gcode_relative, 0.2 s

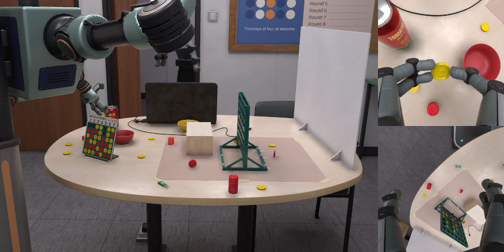R 304 -365 431, 0 0 -100, 0 100 0, 126, tips 0 -75 146, 12 74 147, -12 74 147. L 532 351 108, 50 -21 -84, -18 -97 13, 22, tips 0 22 130, 12 -16 129, -12 -20 131. Base. Camera -487 -1158 570, 70 66 -28, 69 -73 0

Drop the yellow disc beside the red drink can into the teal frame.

T2 G91 G1 X28.4 Y-29.6 Z14.3 A-1.9 B-6.2 C-3.8 S7.5
